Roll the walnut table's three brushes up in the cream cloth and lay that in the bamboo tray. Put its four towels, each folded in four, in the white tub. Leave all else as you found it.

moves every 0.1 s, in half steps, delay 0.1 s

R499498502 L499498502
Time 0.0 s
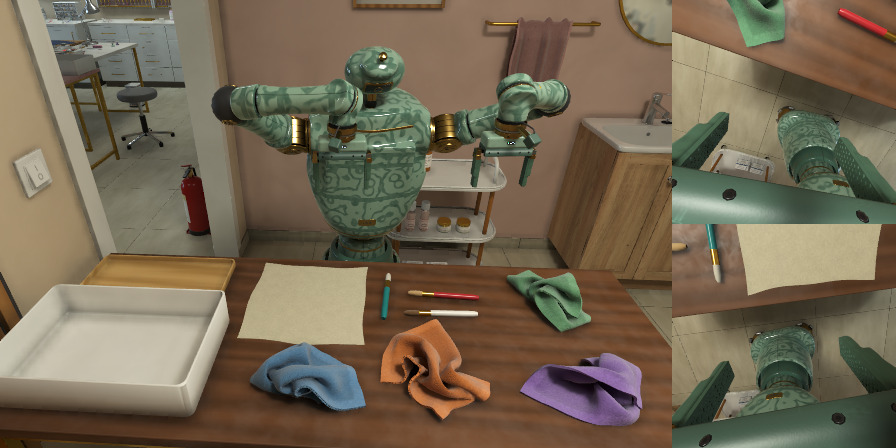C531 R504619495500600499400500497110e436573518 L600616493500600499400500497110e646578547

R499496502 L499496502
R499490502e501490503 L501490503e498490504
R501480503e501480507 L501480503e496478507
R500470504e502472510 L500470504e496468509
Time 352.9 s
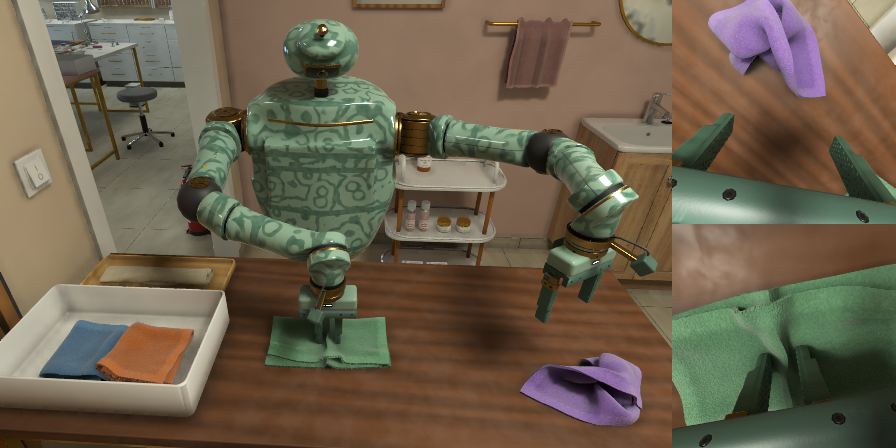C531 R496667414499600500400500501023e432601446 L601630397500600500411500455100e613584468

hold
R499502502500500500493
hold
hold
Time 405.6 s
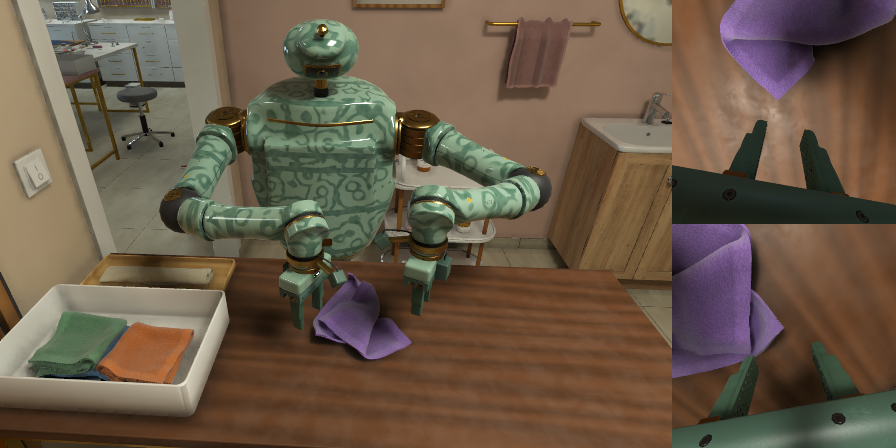C531 R486653416500600500446500416056e421608448 L541645415500600500547500588036e601601456

hold
hold
R510512498500512500492
R521524495500524500500
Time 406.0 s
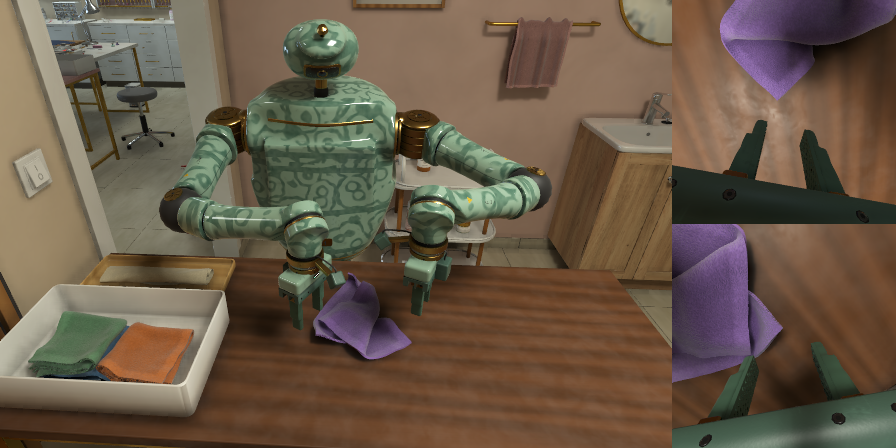C531 R486654416500600500442499418048e422608448 L541645415500600500547500588036e601601456

R527530491500530500492
R524530492500528500500e528520503
R513532495500518500500
R504532500
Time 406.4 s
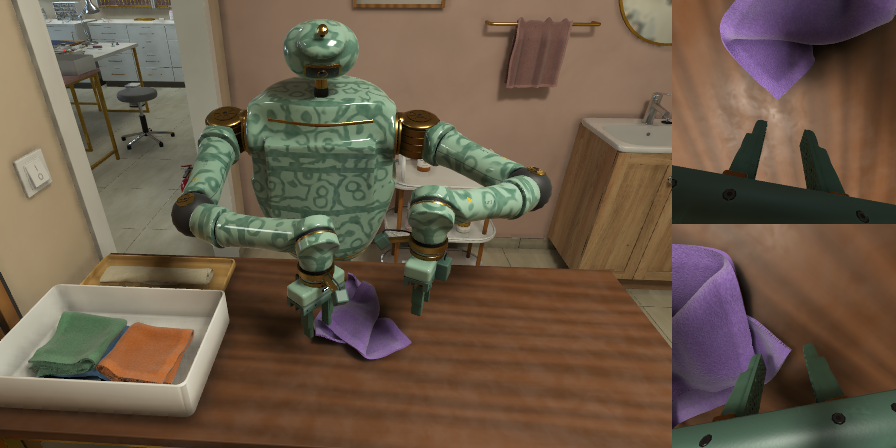C531 R491661414500600500428500430040e428612448 L542645415500600500547500588036e601601456

R499534502
R499530502
R500520500
R500506500
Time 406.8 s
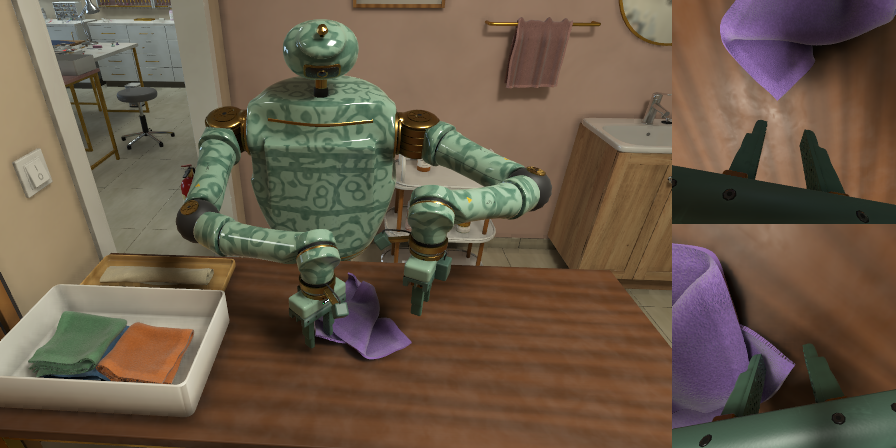C531 R491667414500600500428500431040e428616449 L541645415500600500547500588036e601601456

hold
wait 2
R501498503500500500493
R503498504
R504498504
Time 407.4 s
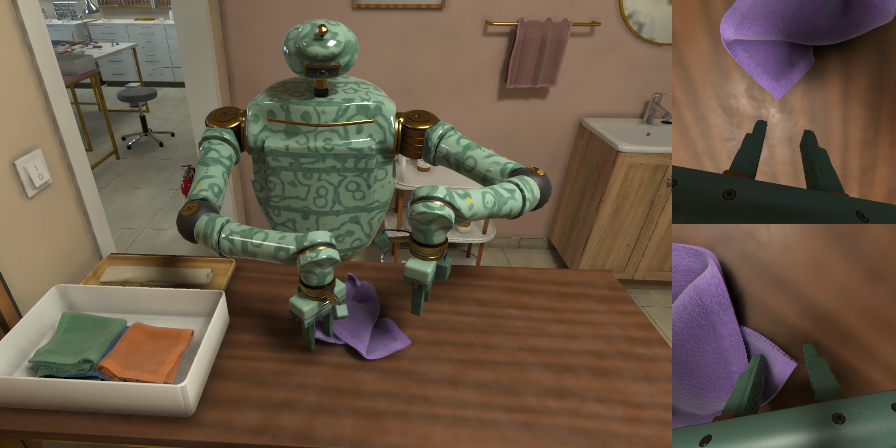C531 R491667414500600500428500431033e428616449 L542645415500600500547500588036e601601456

R504498504500500500493
R503500504
R503500504500500500493
R504500506
